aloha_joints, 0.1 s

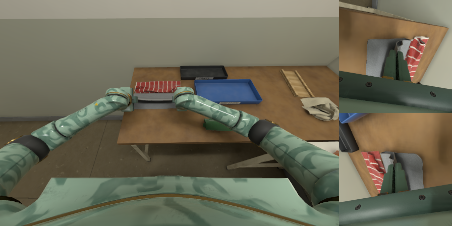R joints 51 19 -68 99 42 -101 7, 541 -58 49, 63 -1 -78, -78 -2 -63, 2. L joints 41 40 -56 110 43 -88 -6, 539 203 48, 63 1 -78, 78 0 63, 2. Torso joints 323. Base. Head 0 58. Camera 141 0 545, 53 0 -85, 0 -100 0
[0.723, 0.693, -0.970, 1.915, 0.744, -1.540, -0.104, 0.02, 0.885, 0.324, -1.185, 1.727, 0.734, -1.761, 0.127, 0.02, 0.323, 0.000, 0.000, 0.000, 0.002, 1.012]

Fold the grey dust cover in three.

[0.679, 0.707, -0.984, 1.939, 0.645, -1.494, -0.079, 0.02, 0.856, 0.337, -1.214, 1.748, 0.650, -1.732, 0.154, 0.03, 0.324, 0.000, 0.000, 0.000, 0.003, 1.012]
